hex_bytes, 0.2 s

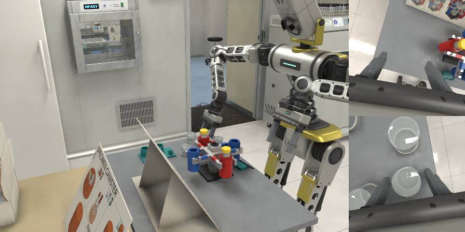R 139 693 1495, -34 93 -13, -37 0 93, 72. L 339 489 972, -38 91 -18, -44 -1 90, 80. Base. Camera 722, -1 36 93, 100 3 0

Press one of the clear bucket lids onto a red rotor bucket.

800800800800800800B5F800800800800800800451800800800
